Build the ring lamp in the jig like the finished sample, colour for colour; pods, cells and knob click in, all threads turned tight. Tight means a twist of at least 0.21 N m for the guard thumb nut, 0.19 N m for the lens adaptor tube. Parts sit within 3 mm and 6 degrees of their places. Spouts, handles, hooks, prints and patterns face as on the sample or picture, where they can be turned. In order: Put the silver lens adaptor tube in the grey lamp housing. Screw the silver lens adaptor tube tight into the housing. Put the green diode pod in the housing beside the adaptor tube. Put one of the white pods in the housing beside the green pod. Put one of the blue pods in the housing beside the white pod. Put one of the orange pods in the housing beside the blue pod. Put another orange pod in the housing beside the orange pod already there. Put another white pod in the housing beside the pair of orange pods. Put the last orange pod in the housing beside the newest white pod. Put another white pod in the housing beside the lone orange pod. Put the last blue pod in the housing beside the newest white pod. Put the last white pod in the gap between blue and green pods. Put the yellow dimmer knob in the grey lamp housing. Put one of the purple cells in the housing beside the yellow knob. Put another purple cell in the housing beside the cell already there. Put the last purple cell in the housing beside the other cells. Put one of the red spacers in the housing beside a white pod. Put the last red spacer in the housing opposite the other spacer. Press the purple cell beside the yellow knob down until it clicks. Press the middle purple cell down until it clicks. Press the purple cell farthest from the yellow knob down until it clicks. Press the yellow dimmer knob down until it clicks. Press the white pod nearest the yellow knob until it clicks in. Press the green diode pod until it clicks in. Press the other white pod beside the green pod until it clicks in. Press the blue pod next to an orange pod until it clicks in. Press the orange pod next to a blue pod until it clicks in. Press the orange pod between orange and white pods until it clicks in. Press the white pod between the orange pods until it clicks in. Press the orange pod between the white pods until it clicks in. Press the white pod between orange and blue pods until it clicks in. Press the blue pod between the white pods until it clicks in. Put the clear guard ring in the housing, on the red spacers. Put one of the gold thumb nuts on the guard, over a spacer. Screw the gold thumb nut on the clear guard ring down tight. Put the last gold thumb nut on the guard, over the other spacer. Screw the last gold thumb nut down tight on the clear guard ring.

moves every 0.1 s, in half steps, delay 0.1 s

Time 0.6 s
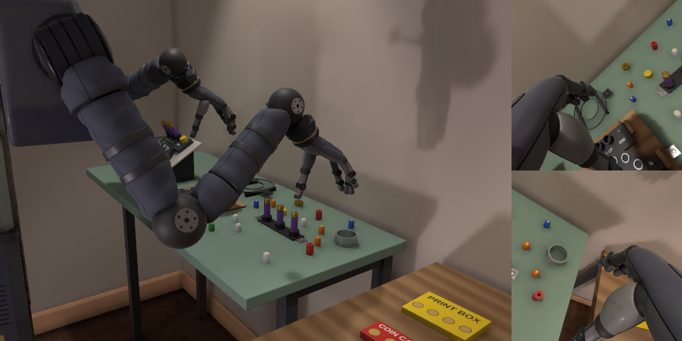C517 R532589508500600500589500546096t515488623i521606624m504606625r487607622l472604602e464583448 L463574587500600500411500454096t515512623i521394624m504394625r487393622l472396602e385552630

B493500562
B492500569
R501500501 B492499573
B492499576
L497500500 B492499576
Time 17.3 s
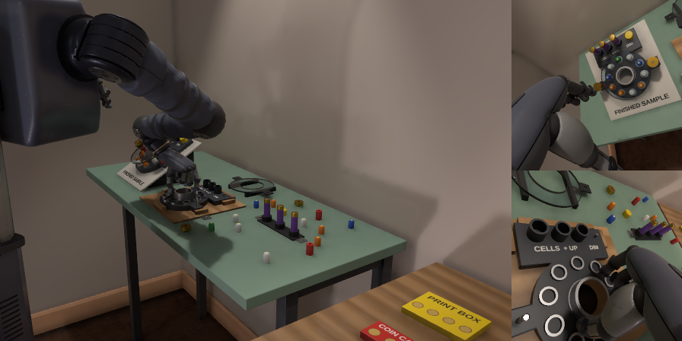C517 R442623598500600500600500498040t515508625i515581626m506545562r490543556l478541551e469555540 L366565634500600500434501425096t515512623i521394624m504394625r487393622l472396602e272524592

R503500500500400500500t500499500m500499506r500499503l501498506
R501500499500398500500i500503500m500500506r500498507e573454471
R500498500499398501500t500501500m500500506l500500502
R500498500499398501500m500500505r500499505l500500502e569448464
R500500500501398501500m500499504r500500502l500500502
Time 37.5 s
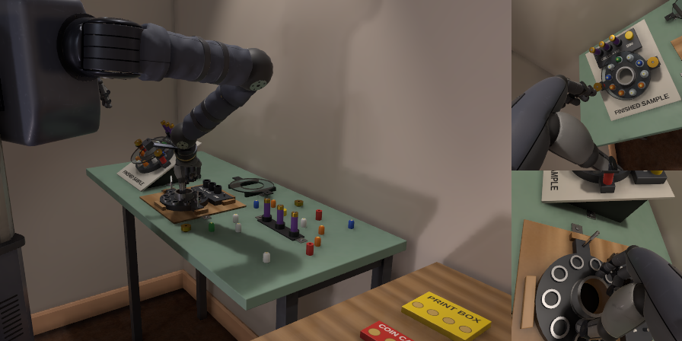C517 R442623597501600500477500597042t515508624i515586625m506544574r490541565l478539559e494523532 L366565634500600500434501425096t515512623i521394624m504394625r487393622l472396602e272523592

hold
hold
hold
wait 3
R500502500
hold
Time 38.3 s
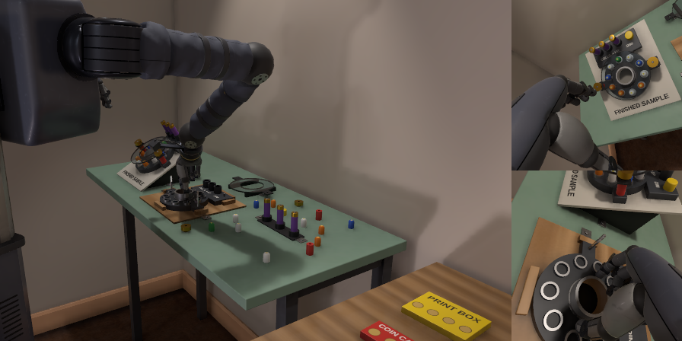C517 R442623598500600500473500596042t515508624i515586625m506544574r490541566l478539559e494523532 L366565634500600500434500425096t515512623i521394624m504394625r487393622l472396602e272523592

R500500500
hold
Rt500504500i500495500
R499500499500502500500
R499500499500504500500t500504500i500495500
R500500497500506500500t500504500i500495500
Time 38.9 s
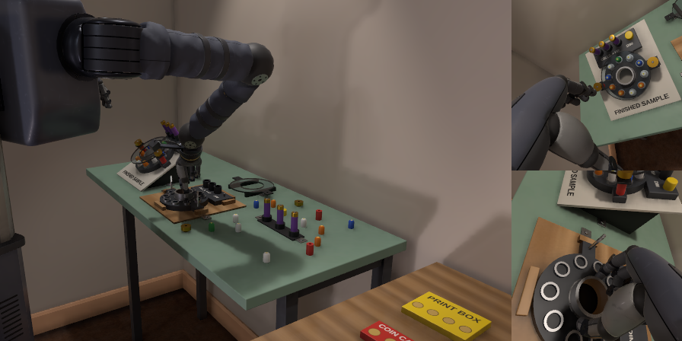C517 R442623598500600500475500597036t515511624i515581625m506544574r490541566l478539559e494523532 L366565634500600500434501425096t515512623i521394624m504394625r487393622l472396602e272523592

R500500497500506500500i500495500
R500500500500508500500t500503500i500500499
R500500500500512500500i500497500
R501500499500516500500t502509499i501490499m500500498r500500498l501500499
R500500500500528500500t502515498i501483498m500500497r500500497l501500497
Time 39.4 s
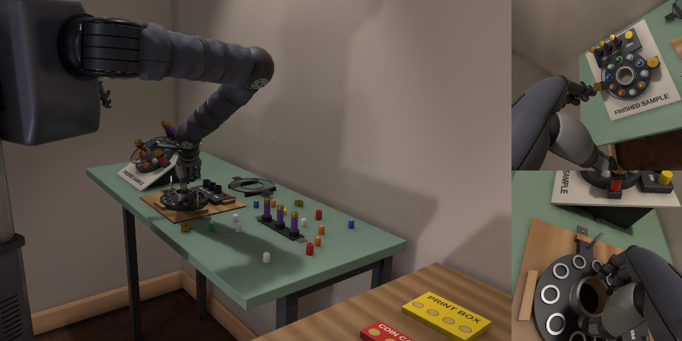C517 R442623597500600500484500599034t514513624i515580625m506544574r490541565l479539559e494526531 L366565634500600500434500425096t515512623i521394624m504394625r487393622l472396602e272523592

R500500500500542500500t502516498i501482498m500500497e496528499
R499500499500560500500t502518497i502481497m500500497r500500497
R500500500500580500500i502481497m500500497r500500497l500500498e475546514
R500500500500594500500m500500497l500501498
R499500499501600499500m500500497r499500497l501501498e448550533
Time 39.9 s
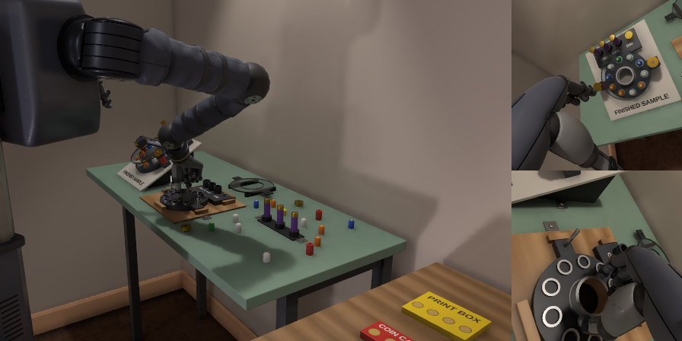C517 R442623597500600500544500590032t515514624i516579625m506544569r491541561l479540555e490537533 L366565634500600500434501425096t515512623i521394624m504394625r487393622l472396602e272524593

R499500499501600499500m500500497l500501498
R499500501500600500500m500500497r500501497l500501498e435546534
R500500500499600499500
R500500500499600499500t506518498m500500497r500501498l500501498
R499498499500580500500e446530520
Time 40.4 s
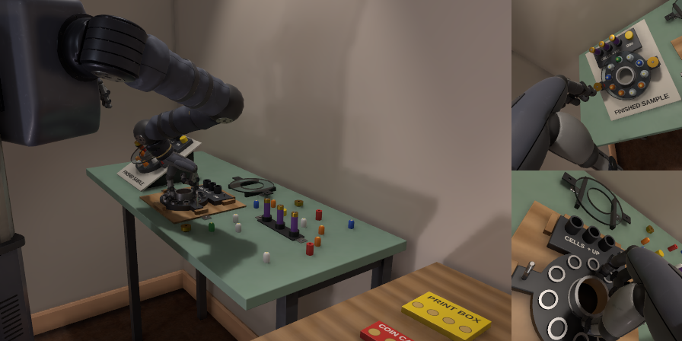C517 R442623597500600500598500519032t509514624i517578625m506544565r490541557l478541552e473550541 L366565634500600500434501425096t515512623i521394624m504394625r487393622l472396602e272523593

R499498499500540500500t511518498m500501498r499501499
hold
hold
Rt513518498i499482497r500501499
R500500500
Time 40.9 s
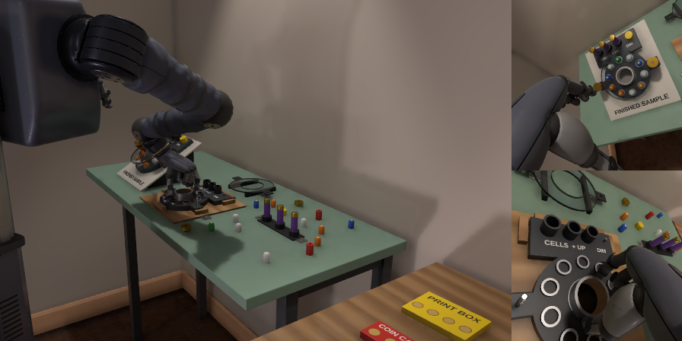C517 R442623597500600500600500503032t510515624i517578626m506545563r490543556l478542551e470551542 L366565634500600500434500425096t515512623i521394624m504394625r487393622l472396602e272524593

Rt507509500i499491499
Rt499500500i501500500r500499500
R501500499500504500500t499499500i500501500
Rt499498500i500503500
Rt500497500i500503500
R500500500t500497500i500504500
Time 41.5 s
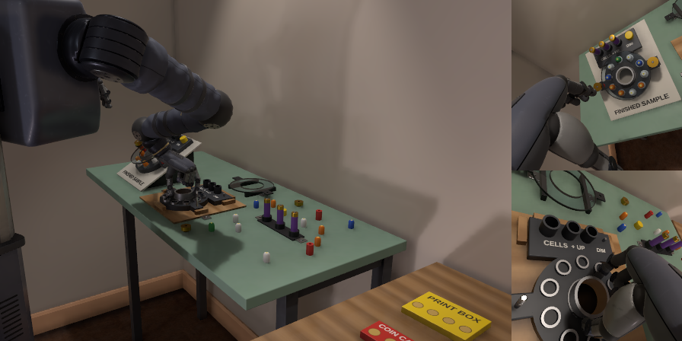C517 R442623597500600500600500501038t509510624i518583626m506545563r490542556l478542551e470551542 L366565634500600500434501425096t515512623i521394624m504394625r487393622l472396602e272524593

Rt501497500i500502500m500500501r500500501l500500501
Rt503498500i499501500m500499505r500500503l500499501
R503488494t504499500i498500500m500498507r500499503l501498505
R507470484t504500500m500498507r500499507l500499503
R518460467500496500500t503500500m500500506r500499505l501499505
R529462445500490500500i499501500m500501504r500500504l501499504
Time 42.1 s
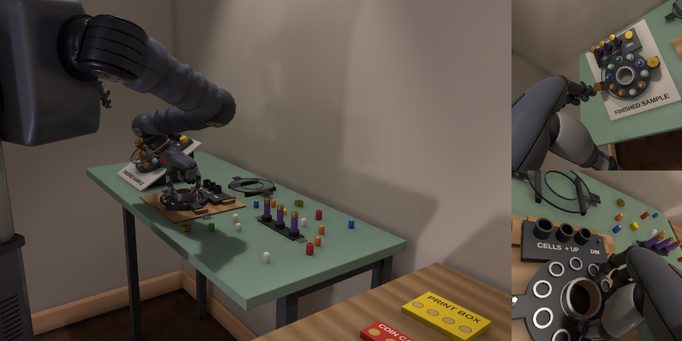C517 R444618594500600500600500503039t514509624i516584626m506543571r490540563l478540556e475549540 L366565634500600500434500425096t515512623i521394624m504394625r487393622l472396602e272524593

R540472428500488500500t501500500m500501503r500500502l501499504e570480454
R543484419500486500500r500500502l500500502e570480446
R543492419499486501500l500500501e566482442
R542498418497486500500r500500501
R543502419499486499500
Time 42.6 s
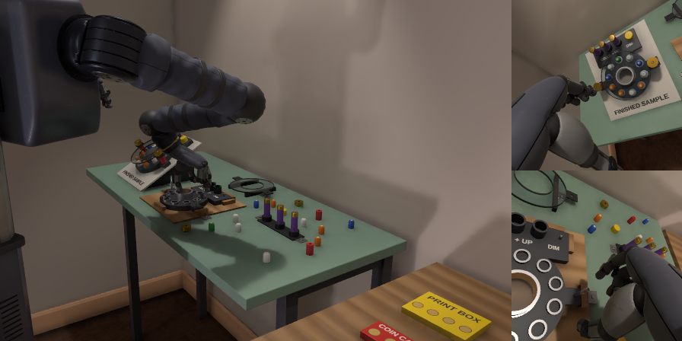C517 R455614573500600500599500515040t514509624i515584626m506544574r490540566l479539559e493544525 L366565634500600500434500425096t515512623i521394624m504394625r487393622l472396602e272524593

R543506419500488500500
R543512419500488500500e546484428
R542516418500486500500e542480426
R535518430500486500500
R527520450497486500500
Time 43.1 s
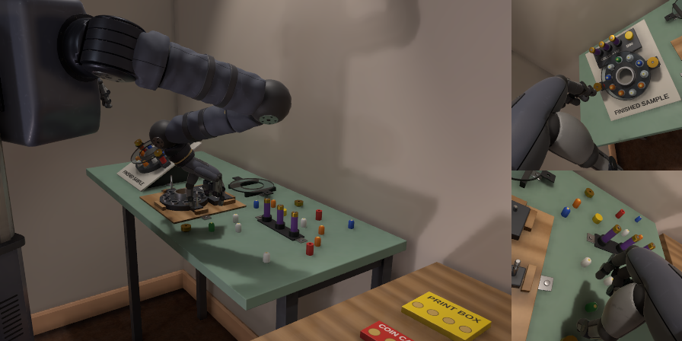C517 R465617552500600501596500527040t515509624i515585626m506544574r490540566l479539559e504540505 L366565634500600500434501425096t515512623i521394624m504394625r487393622l472396602e272523593

R515518470499490499500
R507510487500496500500
hold
hold
hold
R500514503t500509500i500492500
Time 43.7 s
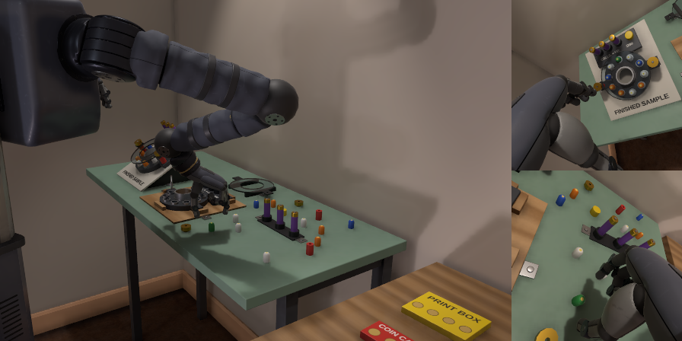C517 R467619548500600500595500532040t515509624i515585626m506544574r490540566l479539559e506540501 L366565634500600500434500425096t515512623i521394624m504394625r487393622l472396602e272524593

R501530504t500512500i500489500
R500536503t500511500i500489500
R500530503t500510500
R500522500i500494500e494506509
R500516500t501502500i500495500
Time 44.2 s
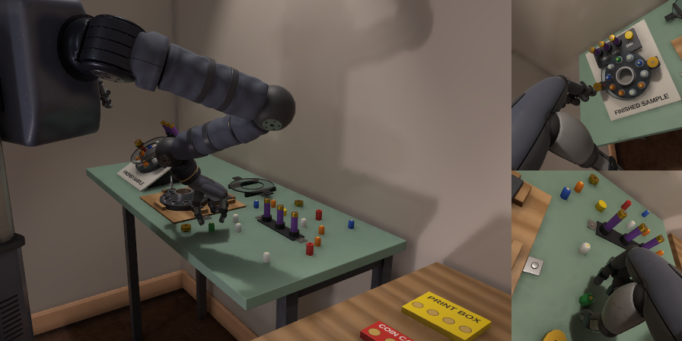C517 R467626549500600500595500532020t514523624i515573626m506544574r490540566l479539559e504544502 L366565634500600500434500425096t515512623i521394624m504394625r487393622l472396602e272523593

Rt501498500i500498500
R500502500t501504499i501493498m500500499
Rt500502500i500498500m500500501
Rt500504499i500494499m500500499
Rt499501501i499500501m500500501
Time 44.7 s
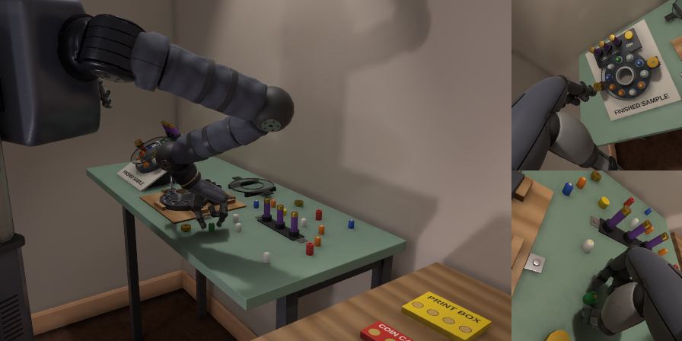C517 R467628549500600500595500532014t515526624i516566625m506543574r490540566l479539559e504544502 L366565634500600500434500425096t515512623i521394624m504394625r487393622l472396602e272523593

Rt500503500i500496500
Ri500496501
Rt500504500i500495500
Rt500504500i501494500
Ri501493500
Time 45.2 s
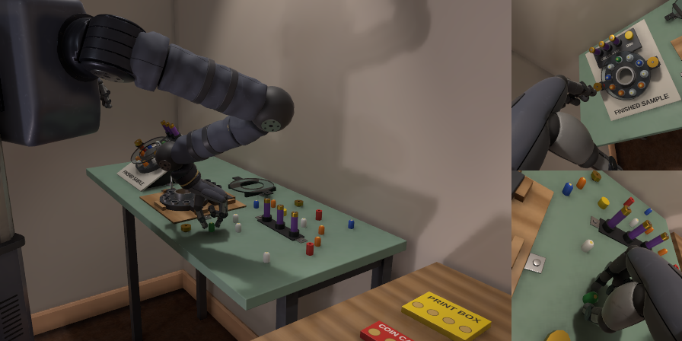C517 R467628549500600500595500532007t515530624i515561626m506543574r490540566l479539559e504544502 L366565634500600500434500425096t515512623i521394624m504394625r487393622l472396602e272523593

Rt500504500i501496500
Rt500504499i500495498m500500499
Rt501510497i502490496m500500497r500500497l500500498
Rt501514495i502486494l501500497
R500496500m500500497r500500497
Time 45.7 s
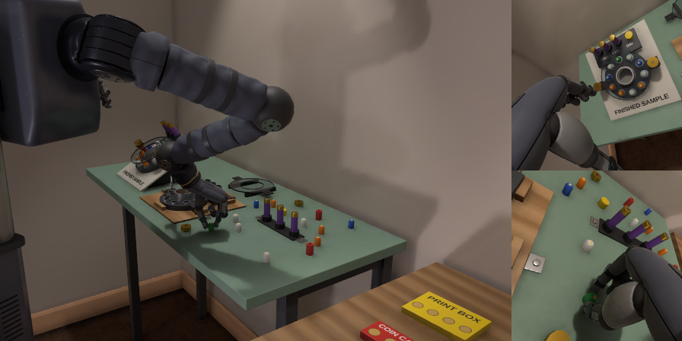C517 R467628549500600500595500532004t515531624i516558626m506544573r490540564l479539558e504544502 L366565634500600500434500425096t515512623i521394624m504394625r487393622l472396602e272523593

R500476500500498500500t501515496i502486495m500500497r500500497l501501497
R499452504500494500500m500500497
R494432520500484500500m500500497r500500497l500500498
R490426538500474500500m500500497r500500497l500500498e511452514
R485436561500468500500e504450532
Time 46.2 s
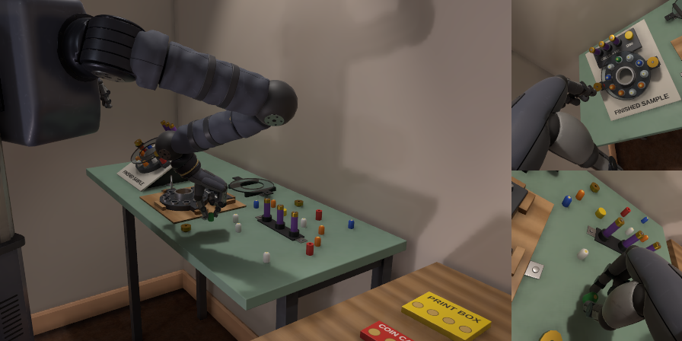C517 R467617551500600500592500540004t515532624i516558626m506544568r490540560l479540555e507536503 L366565634500600500434501425096t515512623i521394624m504394625r487393622l472396602e272524593

R479454578499466499500m500500497r500501497l500501498
R477474586499468499500
R477488592500468500500t502514496m500500497l500501498
R477500592501466501500
R477508592501466501500m500501498r499501499l500501499e478490548
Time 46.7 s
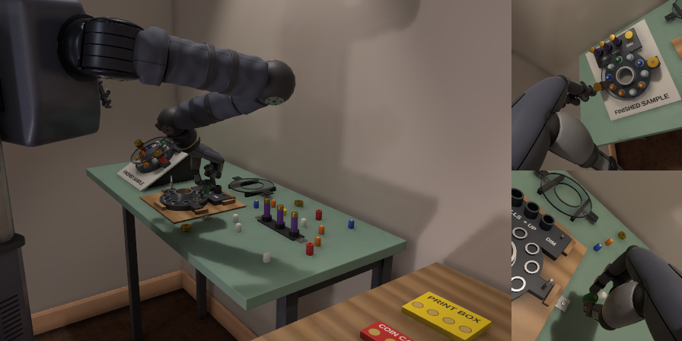C517 R461608573501600500576500565004t515532624i516558626m507544564r490541557l478541552e503530515 L366565634500600500434501425096t515512623i521394624m504394625r487393622l472396602e272524593

R477518589500468500500e475496548
R478522591500468500500e471498550
R477528589501468501500
R479532584501468501500
R483534562501466501500
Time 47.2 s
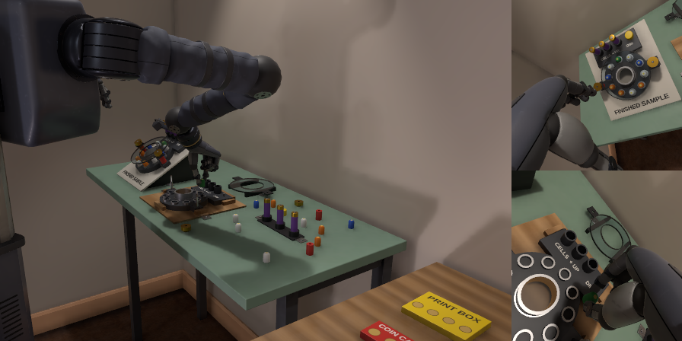C517 R455614598500600499553500585004t515532624i516558626m507545563r490542556l478542551e496531528 L366565634500600500434500425096t515512623i521394624m504394625r487393622l472396602e272524593

R490530541501468499500
R496520518501482499500
R499508504501494501500
hold
hold
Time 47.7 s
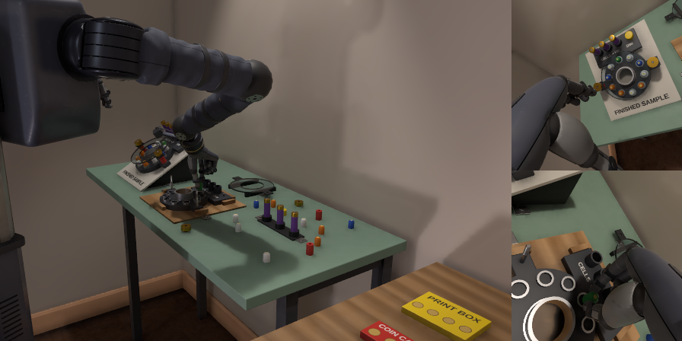C517 R454619606500600500536500593004t515532624i516558626m507545563r490542556l478542551e494532530 L366565634500600500434501425096t515512623i521394624m504394625r487393622l472396602e272524593

hold
hold
R501506501
R500512503
R500516503
R499516501e494504506
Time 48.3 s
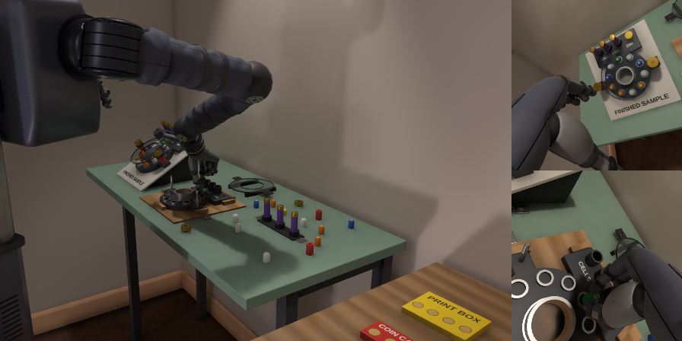C517 R454621606500600500536500593004t515532624i516558626m507545563r490542556l478542551e493534530 L366565634500600500434501425096t515512623i521394624m504394625r487393622l472396602e272524593

R500512500
hold
hold
hold
Rt501507498i501493498
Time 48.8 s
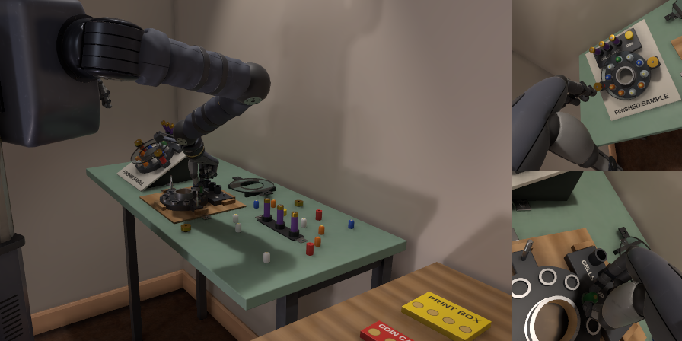C517 R453622606500600500536500593005t515532624i516558626m507545563r490542556l478542551e492534531 L366565634500600500434501425096t515512623i521394624m504394625r487393622l472396602e272524593

Rt499500500i500500501
Rt500498500i500501500
Rt500497500i500502499
Rt500496500i499503499
Rt500493500i499510500m500500502r500499502l500499501
Rt500496500i499508500m500500504r501497503l501497503
Rt500499500m500499507r500499506l501498505
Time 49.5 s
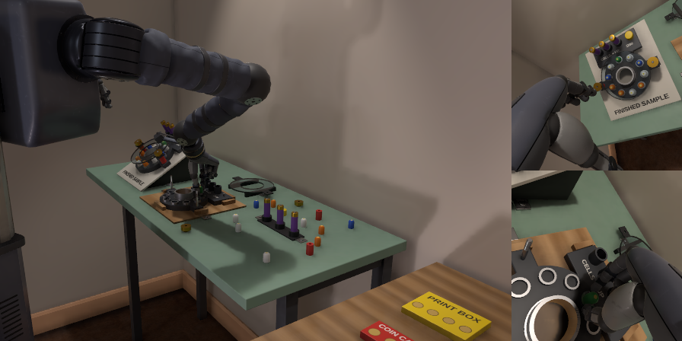C517 R454623606500600500536500593015t515525624i515565626m507545564r490541557l478541552e492534531 L366565634500600500434500425096t515512623i521394624m504394625r487393622l472396602e272524593

Rm500499504r500500504l501499503
Rm500498505r500500503l500500502
R507496490m499500505r500500502l500500502
R518490473r500500502
R531482455500496500500m500500502r500500502
